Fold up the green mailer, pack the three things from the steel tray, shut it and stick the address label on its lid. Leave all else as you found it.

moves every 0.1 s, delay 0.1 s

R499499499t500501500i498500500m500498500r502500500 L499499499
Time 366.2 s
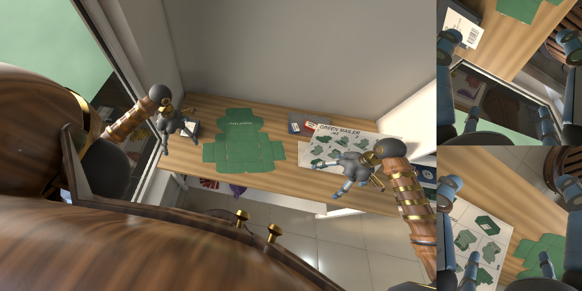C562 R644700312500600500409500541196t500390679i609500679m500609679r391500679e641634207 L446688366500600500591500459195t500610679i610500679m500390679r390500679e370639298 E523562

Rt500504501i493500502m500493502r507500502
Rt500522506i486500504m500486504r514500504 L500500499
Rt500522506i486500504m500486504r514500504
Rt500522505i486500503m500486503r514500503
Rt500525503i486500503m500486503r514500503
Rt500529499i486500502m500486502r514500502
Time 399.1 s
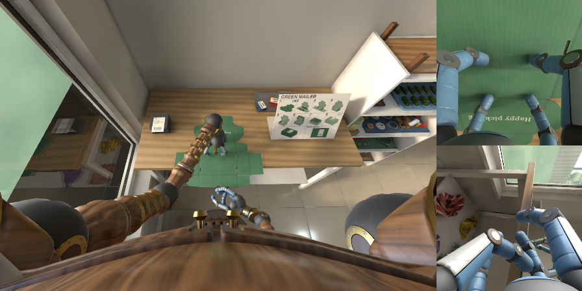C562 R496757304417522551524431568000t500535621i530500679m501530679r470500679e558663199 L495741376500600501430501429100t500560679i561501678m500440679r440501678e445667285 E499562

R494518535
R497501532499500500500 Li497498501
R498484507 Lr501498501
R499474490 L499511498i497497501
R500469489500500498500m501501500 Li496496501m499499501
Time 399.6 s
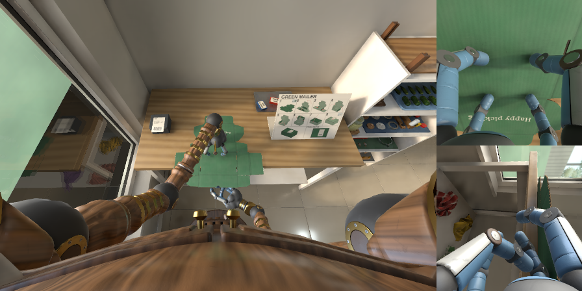C562 R493763314417517553528431566000t500534622i530500679m499529679r470500679e555669212 L495741376500600500430500429100t500560679i561502678m501441678r440501678e445667284 E499562

R500468496500500498500e508488470
R499468503499500498500m505503500e510490477 Lt500500501r501498501
R500469508498500496500m507504501
R500469510497500493500m508506501 Li496497502r500501500
R500469514496500491500m508507502
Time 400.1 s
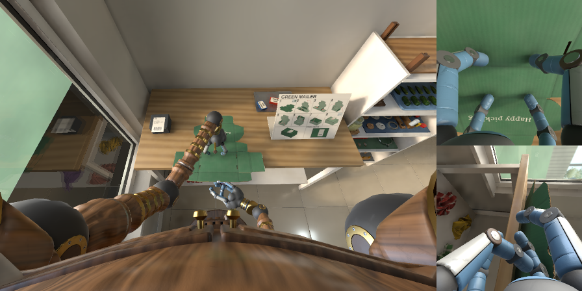C562 R494746313418523552525432569000t500535622i530500679m500528678r470500679e559663198 L495740376500600497429498430099t500559678i561500678m500440679r441499680e446666287 E499562

R500471519495500490500m505508502 Lt500501502i495498502
R501475523494500489500m501507502
R503478527494500488500m495505501 Lt500502502i498500501
R504482529493499486500m490503500 Li500501501
R504486531492499486500m491504501
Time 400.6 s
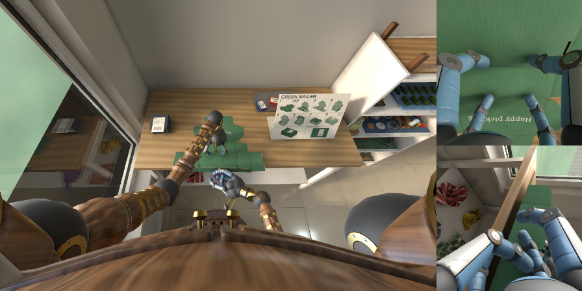C562 R495733323424542549513436576000t500535621i530500679m505530679r470500679e566661196 L495740376499600496429497430100t500559679i557498679m500440679r441500679e446666288 E499562

R505493532491500486500m491503501 Li501500501m500499500
R505499534492500485500m494501501r496507501 Li502500501
R505502528494500488500m501498500r492509502 Lr499500500
Rm505497500r489510503 Li503501501
R500502498501500501500m506497499r487510504
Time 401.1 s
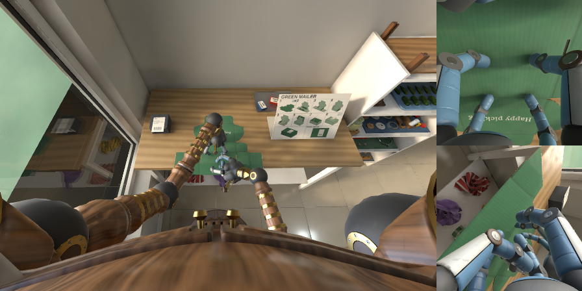C562 R498729338437566540499447585000t500534622i530500679m494533680r475498677e563667209 L495741376500600500429500429100t500560680i557499679m500440678r441500678e446667285 E499562

R497501484505499507500 Li504501501r499500501
R496503475507499511500r487506504 Lt500501500
R496507472507500513500r490497504 Li505501501m500499501
R496512472508500513500r496490502 Lt500500499
R496516474508499512500r502490500 Li506501501m499499501r498500501
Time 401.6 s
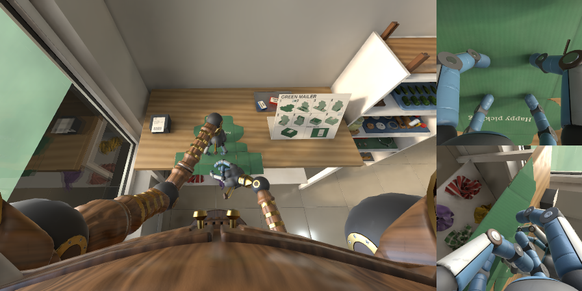C562 R496729330429554546506441580000t500535621i530500679m500530679r465507680e565663200 L495741376500600500430500429100t500560679i557500678m500441678r441500678e446667285 E499562

R497519476507500512500r509490497e502495490
R498521477506500511500r511495496e495497493
R500506481504500507500m500501501r506501498e497495491 Li507501502
R504478487502500503500r500504500e504490483 Lm499498501
R509461493498500501500r498505500 Lt500499501r498499502
